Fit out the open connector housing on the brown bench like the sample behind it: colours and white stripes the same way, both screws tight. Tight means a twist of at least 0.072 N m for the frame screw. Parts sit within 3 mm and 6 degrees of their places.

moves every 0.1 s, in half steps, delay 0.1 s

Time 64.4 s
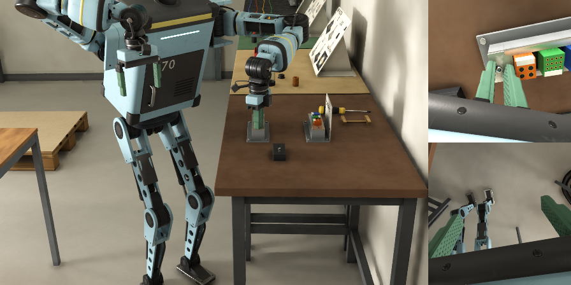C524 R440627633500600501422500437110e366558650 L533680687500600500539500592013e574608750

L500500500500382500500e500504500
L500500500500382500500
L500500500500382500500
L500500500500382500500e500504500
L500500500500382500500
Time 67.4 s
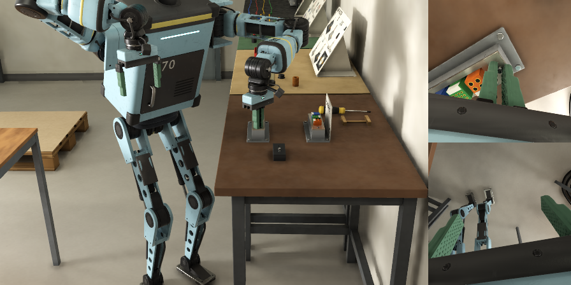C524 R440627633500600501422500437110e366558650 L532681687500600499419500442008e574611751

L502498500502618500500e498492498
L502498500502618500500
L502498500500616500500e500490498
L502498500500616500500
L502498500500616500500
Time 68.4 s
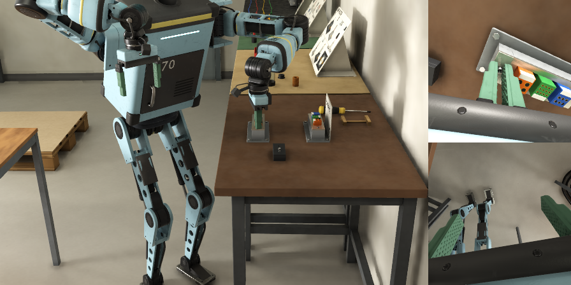C524 R440627633500600501422500437110e366558650 L532681687500600500501500600008e574609750

L502498500500618500500
L502498500500616500500e500492500
L502498500500616500500
L502498500500618500500
L502498500500618500500e500492500
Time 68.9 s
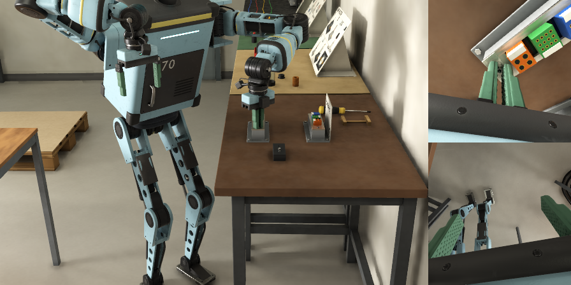C524 R440627633500600501422500437110e366558650 L532681687500600500589500545008e573608750

L502498500500618500500
L502498500500610500500
L502498500500568500500
L502498500500524500500
L502498500500504500500
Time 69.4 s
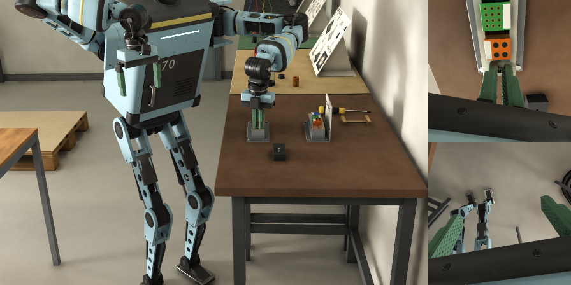C524 R440627633500600501422500437110e366558650 L532681687500600500593500462008e573607750

hold
hold
L502498500500450500514e500494498
L502498500500400500505
L502498500500382498500
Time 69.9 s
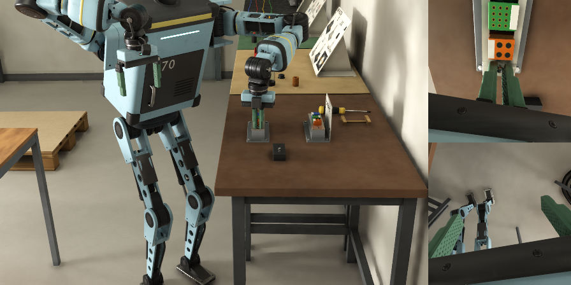C524 R440627633500600501422500437110e366558650 L533680687500600500599500485015e573607750

L500500500500382498500e498502498
L498502500500382500500
L498502500500382500500e500500500
L500502500500382500500
L500500500500384498500
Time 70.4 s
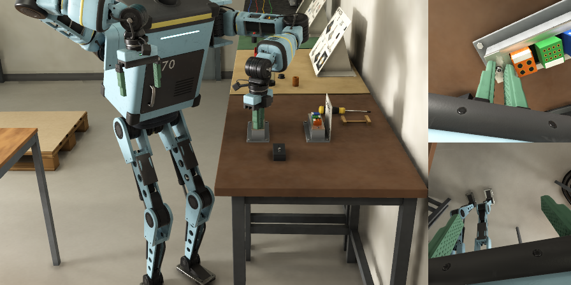C524 R440627633500600501422500437110e366558650 L532681687500600500558500581013e573608750

L500500500500384498500e500502500
L500500500500382500500
L500500500500382500500
L500500500500382500500e500504500
L500500500500384500500
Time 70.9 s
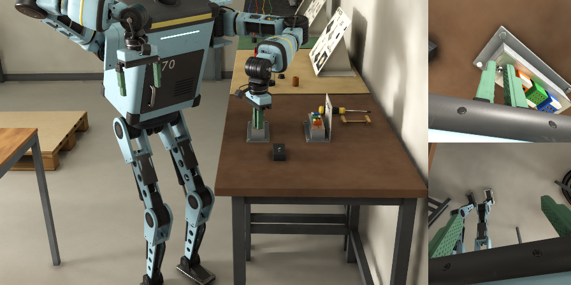C524 R440627633500600501422500437110e366558650 L532681687500600500455500589013e574609750

L500500500500382498500
L500500500500382498500e500502500
L500500500500384500500
L500500500500382500500
L500500500500382500500e500504502
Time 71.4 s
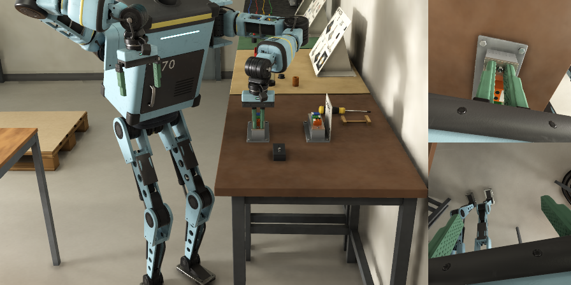C524 R440627633500600501422500437110e366558650 L533681687500600500400500501013e574610750

L500500500500382500500
L500500500500384500500
L500502500500384498500e500504500
L500500500500382498500
L500500500500382500500
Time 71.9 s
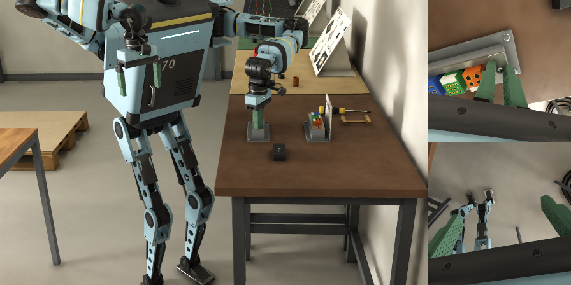C524 R440627633500600501422500437110e366558650 L533681687500600500454500411013e574612751

L500500500498384500500e502504502
L500500500498384498500
L500500500500390500500
L500500500500430500500
hold
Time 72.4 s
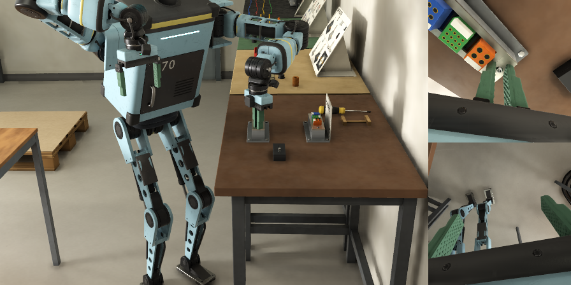C524 R440627633500600501422500437110e366558650 L532681687500600500552500415013e574614751

L500500500500496500500
hold
L500500500500508500487
L500500500500550500500e500490498
L500500500500594500500
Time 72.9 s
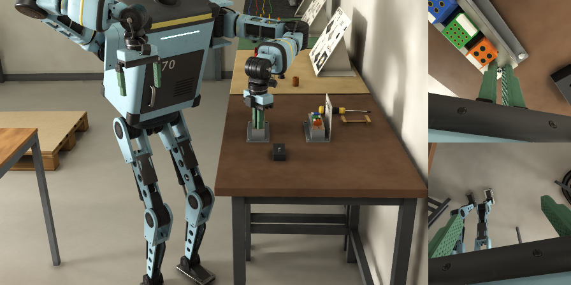C524 R440627633500600501422500437110e366558650 L532681687500600500551500414008e574614751

L500500500500614500500
L500500500500616500500e500490498
L500500500500616500500
L502500500500618500500
L502500500502618500500e498492498
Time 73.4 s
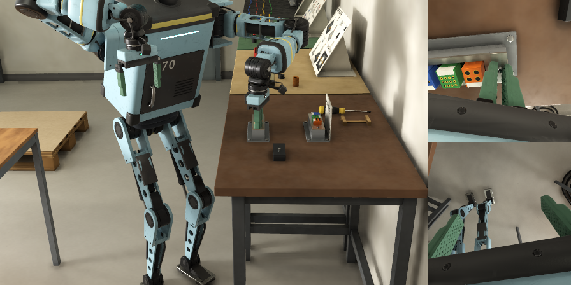C524 R440627633500600501422500437110e366558650 L532681687500600499450500413008e574612751

L502500500502618500500
L502500500500616500500
L502500500500616500500e500492498
L502500500500618500500
L502500500500616500500
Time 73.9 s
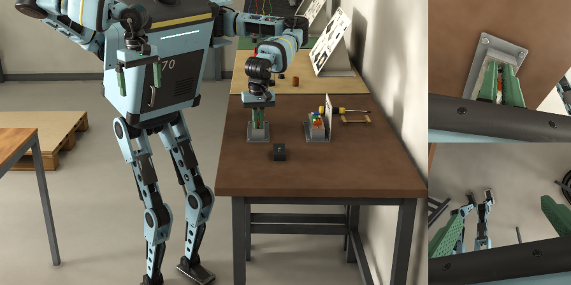C524 R440627633500600501422500437110e366558650 L532681687500600500400500505008e574611751

L502500500500616500500e500492498
L502500500500618500500
L502500500500618500500
L502500500500616498500e498492498
L502500500500618500500
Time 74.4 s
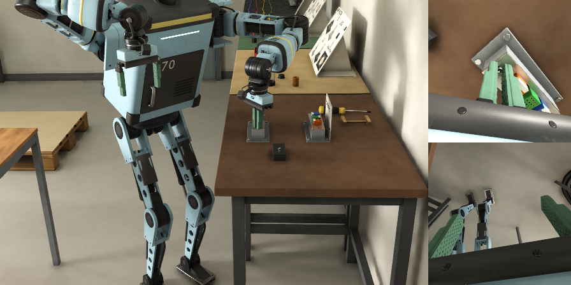C524 R440627633500600501422500437110e366558650 L532681687499600500458500591008e574609750

L502500500500618500500
L502500500500618500500e500494498
L502500500500618500500
L502500500500618500500
L502500500500616500500e500492500
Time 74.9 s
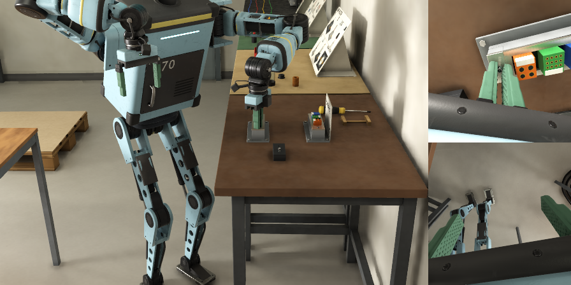C524 R440627633500600501422500437110e366558650 L532681687500600500562500578008e573608750

L502500500500616500500
L502500500500618500500
L502500500500618500500e500494500
L502500500500610500500
L502500500500568500500
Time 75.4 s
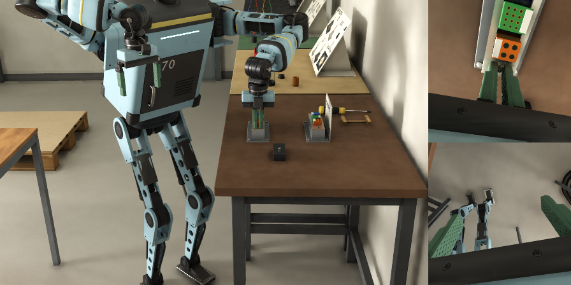C524 R440627633500600501422500437110e366558650 L532681687500600500598500481008e573607750

L502500500500524500500
hold
hold
L502500500500450500514
L502500500500402500505e500498500
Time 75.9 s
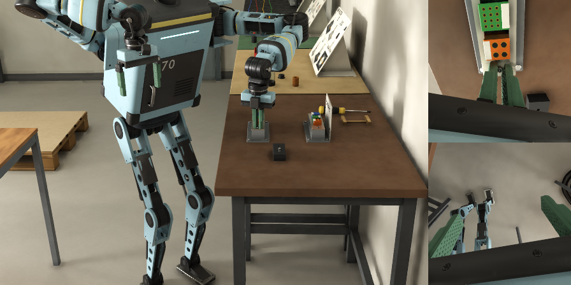C524 R440627633500600501422500437110e366558650 L532681687500600500594500465010e573607750

L500500500500384500500
L498500500500382498500
L498500500500382498500e500504498
L500500500500382500500
L500500500500382500500e500502500
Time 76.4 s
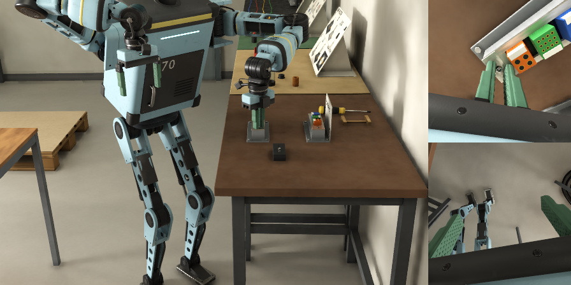C524 R440627633500600501422500437110e366558650 L532681687500600500575500566013e573608750

L500500500500382500500
L500500500500384500500
L500502500500384500500e500502500
L500500500500382500500
L500500500500382500500
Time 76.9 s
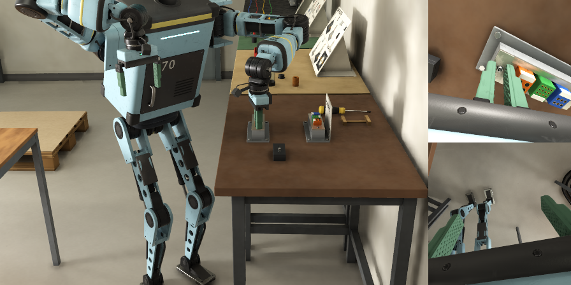C524 R440627633500600501422500437110e366558650 L533681687500600500475500597013e574609750

L500502500500382500500e500504500
L500500500500382498500
L500500500500382498500
L500500500500382500500e500504500
L500500500500382500500
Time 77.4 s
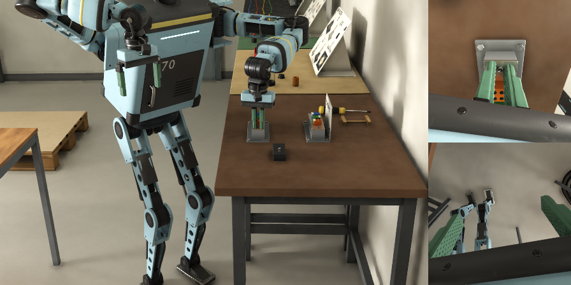C524 R440627633500600501422500437110e366558650 L533681687501600500402501521013e574610750

L500500500500382500500
L500500500500382500500e500506502
L500500500500384500500
L500500500500382500500e500502502
L500502500500382500500
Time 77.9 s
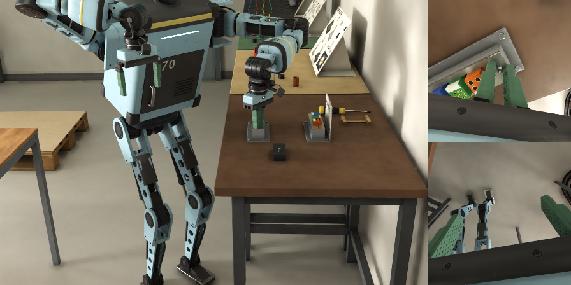C524 R440627633500600501422500437110e366558650 L532681687500600500436500423013e574611751

L500500500500382498500
L500500500500384498500e500506500
L500500500498382500500
L500500500498390500500
L500500500500430500500e500502500
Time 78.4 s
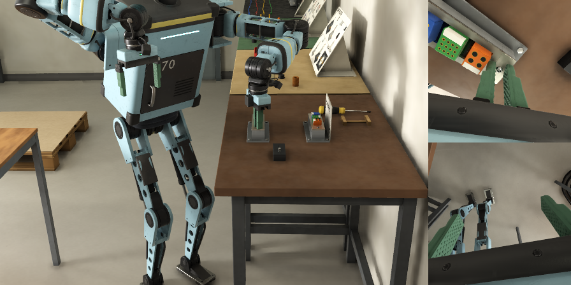C524 R440627633500600501422500437110e366558650 L533681687500600500539500408013e574613751

L500500500500474500500
hold
hold
L500500500500550500487
L500500500500598500500
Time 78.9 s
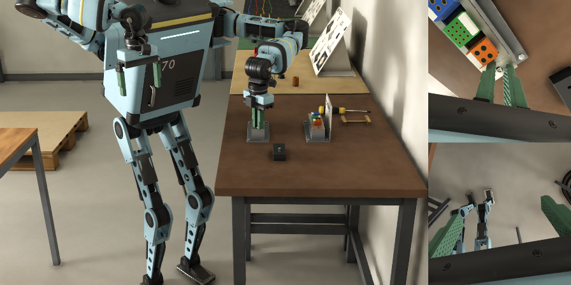C524 R440627633500600501422500437110e366558650 L532681687500600500554500416013e574614751

L500500500500618500500e500490498
L500500500500618500500
L500500500500618500500
L500500500502616500500e500492498
L500500500502618500500
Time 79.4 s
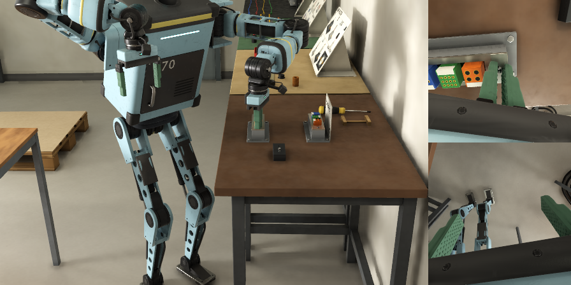C524 R440627633500600501422500437110e366558650 L532681687500600499451500413008e574612751

L500500500500618500500e500490498
L500500500500618500500
L502500500502618500500
L502500502502618500500e498492498
L502500502500618500500
